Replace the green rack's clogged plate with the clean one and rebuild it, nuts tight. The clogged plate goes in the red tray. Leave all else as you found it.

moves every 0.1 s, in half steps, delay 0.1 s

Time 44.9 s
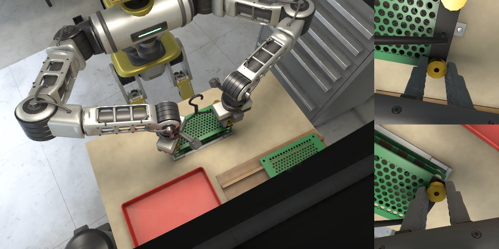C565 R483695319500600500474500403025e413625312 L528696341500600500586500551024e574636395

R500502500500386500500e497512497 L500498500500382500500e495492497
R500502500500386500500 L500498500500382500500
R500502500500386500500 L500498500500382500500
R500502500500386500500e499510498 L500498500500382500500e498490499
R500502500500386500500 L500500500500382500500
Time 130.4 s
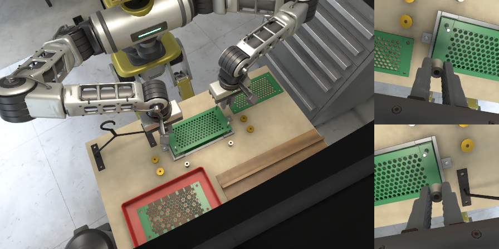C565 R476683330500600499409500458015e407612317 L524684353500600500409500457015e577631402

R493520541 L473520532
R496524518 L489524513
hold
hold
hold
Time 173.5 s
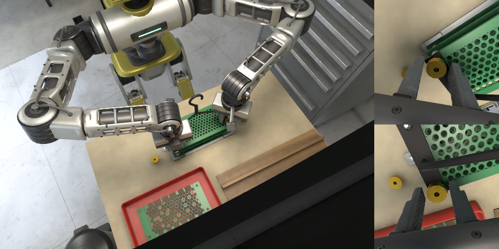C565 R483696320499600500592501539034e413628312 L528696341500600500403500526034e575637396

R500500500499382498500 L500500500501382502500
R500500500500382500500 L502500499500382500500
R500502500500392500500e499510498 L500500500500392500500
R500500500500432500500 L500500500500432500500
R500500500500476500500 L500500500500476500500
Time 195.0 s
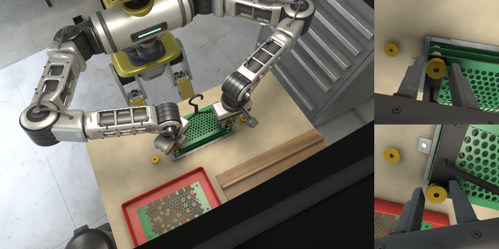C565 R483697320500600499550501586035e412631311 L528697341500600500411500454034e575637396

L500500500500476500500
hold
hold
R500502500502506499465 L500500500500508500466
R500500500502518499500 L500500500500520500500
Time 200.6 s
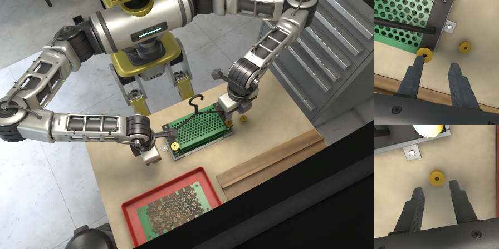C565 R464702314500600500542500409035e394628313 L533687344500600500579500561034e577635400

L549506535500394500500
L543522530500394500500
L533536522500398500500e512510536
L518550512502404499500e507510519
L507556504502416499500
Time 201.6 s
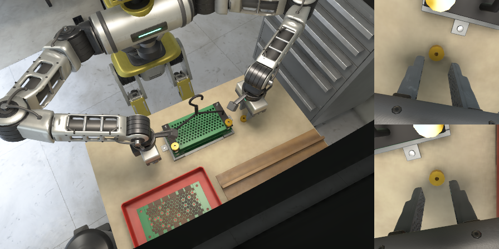C565 R464702314500600500542500409035e394628313 L544702352500600500458500591034e582640413

hold
R500502500 L500502500
R500514500 L500514500
R500530500 L500530500
R500544500 L499544498
R502548499 L500550500
R500540500 L500540500
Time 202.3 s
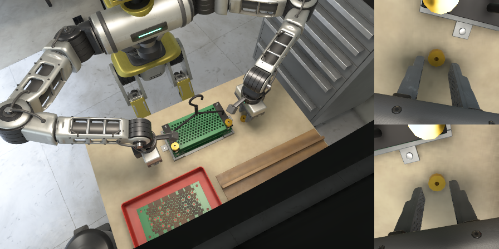C565 R464707314500600500542500409035e395631313 L544707352500600501458500591034e582643413

R500526500 L500526500
R500512500 L500512500
hold
Re506492500
hold
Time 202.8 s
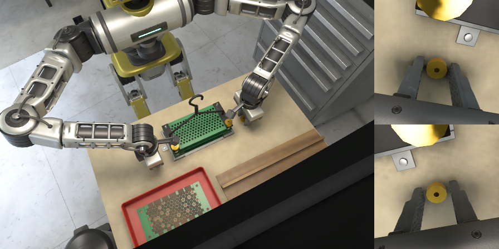C565 R464714314500600500542500409035e396635312 L544714352500600500458500591034e582645412

R500500500
R500500500500500500465 L500500500500500500466
hold
R500500500 L500500500
hold
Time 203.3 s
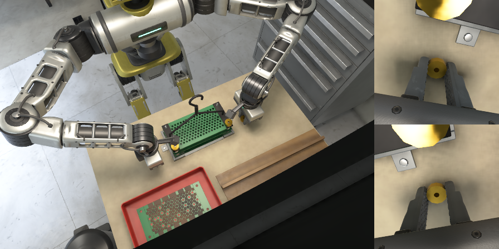C565 R464714314500600500543500409024e396634312 L544714352500600500458500591023e582645412

R500498500500498500500 L500498500500496500500
R500486500500488500500 L500484500500482500500
R500470500500474500500 L500466500498464501500
R500452500500458500500e497492503 L500446500500440500500e502474506
R500438500500446500500e489474507 L500430500500420500500e499466504
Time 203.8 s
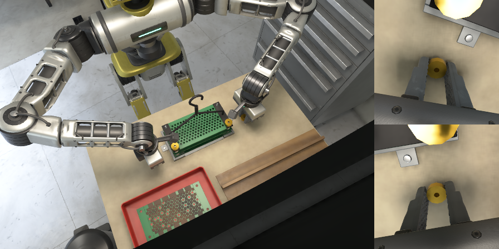C565 R464711314500600500551500414024e395632312 L544710352500600500446500584023e582644413

R498432501500438500500e490466509 L500422500500410500500e497466505
R501430502500436500500e490470509 L497422503500408500500
R505430509500428500500e496474507 L485428504500404500500
R510436522500420500500e502476506 L469442508502398499500
R518450543500414500500e517482502 L452460513501396502500
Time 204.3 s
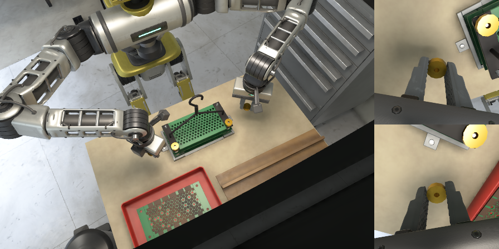C565 R464692315500600500591500458024e393625314 L543690353500600499401500516023e582635414

R526464559500412500500e529486499 L438472517500394500500
R531474568500410500500e539488498 L433480520500394500500
R531480570500410500500e545492496 L433484520501396502500
R528494565502412499500e542498495 L438496517501396502500
R522512552502420499500e538508494 L448510514500400500500
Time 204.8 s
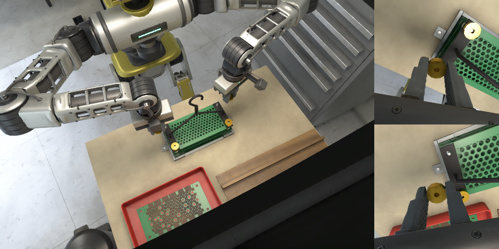C565 R471682331500600499592500539024e401621314 L526682357500600500432500426023e578628407

R512520530500442500500e526512495 L467520509500424500500
R505518511500466500500 L486520504499452502500
R501510504502486499500 L497512503501478502500
L500504500500494500500
R500500500500500500500
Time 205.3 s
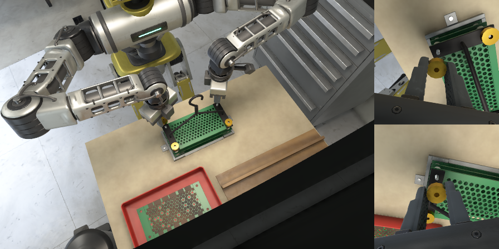C565 R474686338500600500564500577024e407623313 L519686360500600500486500401023e576626403

hold
R500504500 L500502500
R500518500 L501518498
R500534500 L501534496
R500538500 L501538496
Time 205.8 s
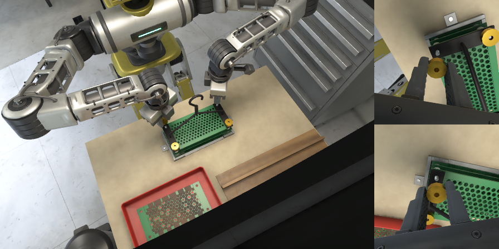C565 R474687338500600500564500577024e407624313 L519688359500600500486500401023e576627403

R500534500 L500534500
R500526500 L500526500
R500518500 L500518500
R498510501 L500510500
R500502500
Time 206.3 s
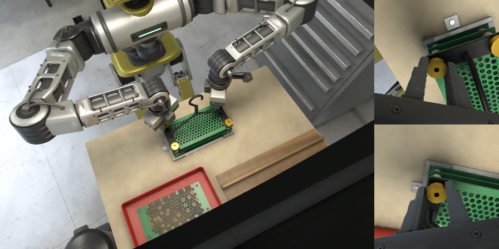C565 R474696338500600500564500577024e408629312 L519696359500600500486500401023e577631401

hold
hold
R500502500500512500500 L499502498500510500500
R500502500500530500500e501492502 L499502498500528500500
R500502500500566500500 L499502498500566500500
R500502500500600500500 L499502498500600500500e499502498
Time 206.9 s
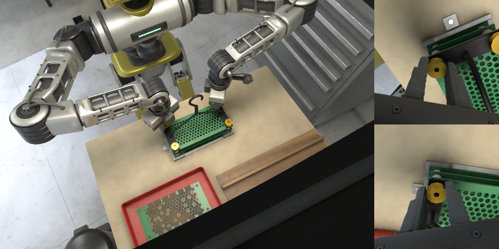C565 R474696338500600500572500570024e408628312 L519696359500600500476500403023e577632401

R500502500500614500500 L499502498500616500500
R500502500500618500500e503486503 L499502498500620500500
R500502500500618500500 L499502498500620500500
R500502500500618500500e503486503 L499502498500618500500e500504500
R500502500500618500500 L499502498500618500500
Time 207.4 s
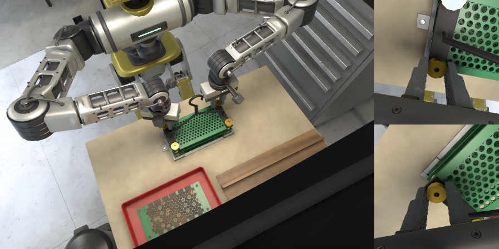C565 R474696338500600500597500474024e409625312 L519696359500600500404500471023e577633401

R500502500500618500500e501484504 L499502498500620500500
R500502500500618500500 L499502498500620500500
R500502500500618500500 L499502498500620500500e497504497
R500502500502618499500e502484506 L499502498500620500500
R500502500502618499500 L498502499500618500500
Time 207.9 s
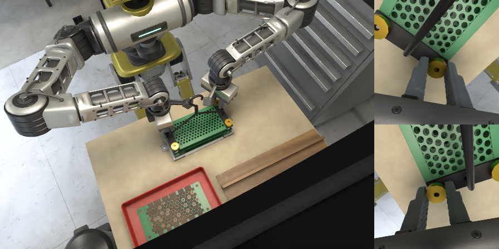C565 R474696338500600500519500402024e409621314 L519696359500600500432500573023e577635401

R498502501501618502500 L498502499500618500500
R498502501501618502500e506482507 L498502499500620500500e499504498
R500502500500618500500 L498502499500620500500
R500502500500618500500 L498502499500620500500
R500502500500618500500e505480509 L498502499500620500500e501504496
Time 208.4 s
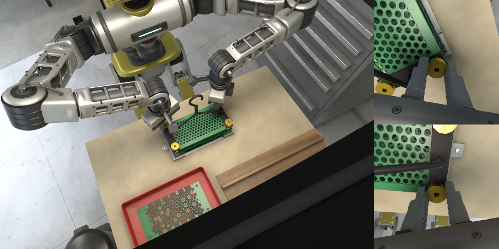C565 R474696338500600500420500440024e410617315 L519696359500600500535500594023e577636401

R500502500500618500500 L498502501500620500500
R500502500500618500500e507478511 L498502501500620500500
R500502500500610500500 L498502501500612500500
R500502500500570500500 L498502501500570500500
hold
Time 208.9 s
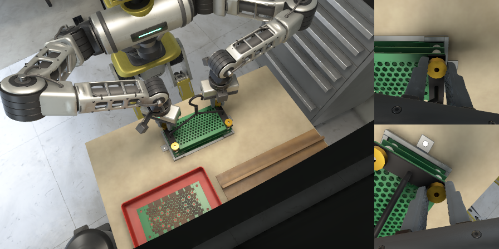C565 R474696338500600500410500543024e412611318 L519696359500600500599500511023e578638401

L500502500500506500500
hold
hold
R500502500500488500511 L500502500500488500511
R500500500500470500500 L500502500500470500500e498492499
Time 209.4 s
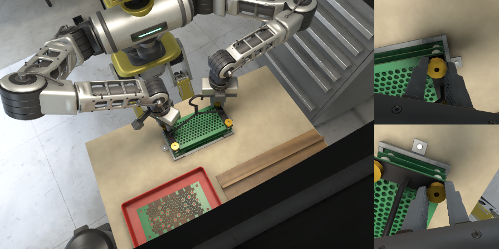C565 R474696338500600500415500553023e412611318 L519696359500600500600500500023e578638401

R500500500500434500500 L500500500500434500500
R500498500500400500500e494516491 L500498500500400500500
R500500500500384500500 L500500500500386500500
R502500499500382500500e495518491 L500500500500382500500
R500500500502382499500 L500500500500382500500
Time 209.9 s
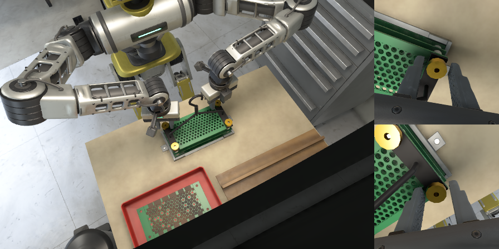C565 R474696338500600500401500486034e411615316 L519696359500600500577500564034e577637401

R500500500500382500500e494518493 L500500500500382500500e499490496
R500502500500382500500 L500500500500382500500
R500500500500382500500e497512495 L500500500500382500500
R499500498500382500500 L500500500500382500500
R500500500500382500500 L500500500500382500500
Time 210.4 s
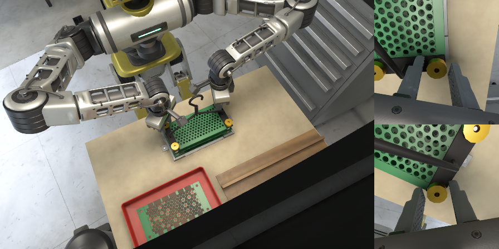C565 R474696338500600500469500405034e410619314 L519696359500600500476500597034e577635401

R500500500502382499500e497516495 L500500500500382500500e498492501
R500500500500382500500 L500500500501382502500
R500500500499382498500e497512497 L499500498500382500500
R500500500500382500500 L500500500500382500500
R500500500500382500500 L500500500500384500500e498492499
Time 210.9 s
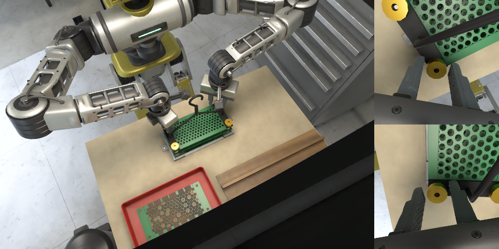C565 R474696338500600500572500431034e409624313 L519696359500600500402500521034e577634401

R500500500500382500500 L500500500500382500500
R500500500500384500500e497510497 L500500500500382500500
R500502500500384500500 L500500500500382500500
R500500500500382500500e498508499 L500500500500382500500e500490500
R500500500500390500500 L500500500500390500500
